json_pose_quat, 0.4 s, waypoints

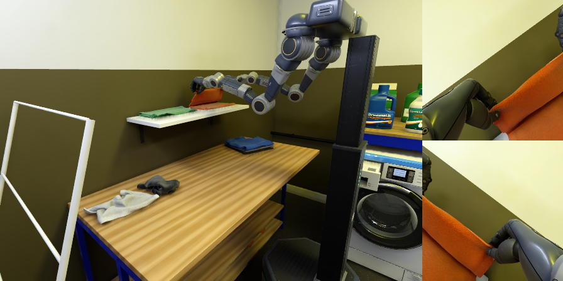R 745 -118 1272, 70 15 -70, 68 15 71, 0, tips 14 41 125, 18 53 126, 4 51 126, -13 47 121, -28 49 109. L 750 124 1267, 70 -14 -70, -69 13 -71, 1, tips 15 -32 124, 20 -48 125, 5 -48 127, -13 -47 121, -28 -49 109. Base. Camera -291 1170 1354, 64 -72 -28, -75 -66 -3
{"right": {"position": [0.745, -0.118, 1.272], "rotation": [0.245, 0.578, 0.718, 0.299], "gripper": 0.000, "thumb": [0.014, 0.041, 0.125], "index": [0.018, 0.053, 0.126], "middle": [0.004, 0.051, 0.126], "ring": [-0.013, 0.047, 0.121], "little": [-0.028, 0.049, 0.109]}, "left": {"position": [0.750, 0.124, 1.267], "rotation": [0.241, -0.589, 0.711, -0.299], "gripper": 0.001, "thumb": [0.015, -0.032, 0.124], "index": [0.020, -0.048, 0.125], "middle": [0.005, -0.048, 0.127], "ring": [-0.013, -0.047, 0.121], "little": [-0.028, -0.049, 0.109]}, "base": [0.000, 0.000, 0.000]}

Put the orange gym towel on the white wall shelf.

{"right": {"position": [0.696, -0.118, 1.229], "rotation": [0.256, 0.573, 0.712, 0.316], "thumb": [0.019, 0.071, 0.110], "index": [0.020, 0.034, 0.118], "middle": [0.005, 0.043, 0.121]}, "left": {"position": [0.701, 0.125, 1.224], "rotation": [0.257, -0.584, 0.703, -0.313], "gripper": 0.000, "thumb": [0.018, -0.062, 0.112], "index": [0.019, -0.032, 0.117], "middle": [0.005, -0.039, 0.121]}}
